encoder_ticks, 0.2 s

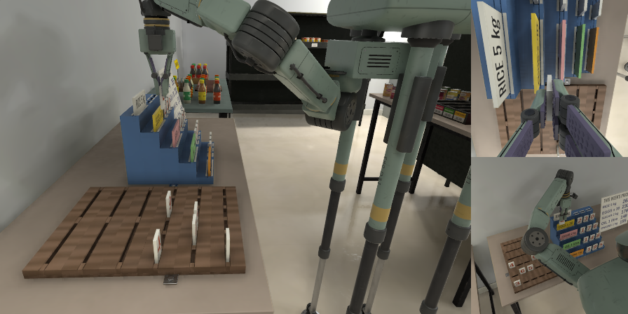R joints -50 118 72 93 60 105 38, 689 -33 257, -1 0 -100, -100 0 1, 5. Torso joints 598. Base. Camera 540 790 400, -6 -92 -38, -100 6 3
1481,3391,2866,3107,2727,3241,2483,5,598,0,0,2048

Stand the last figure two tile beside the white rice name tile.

1589,3426,2892,2996,2724,3267,2479,0,598,0,0,2048
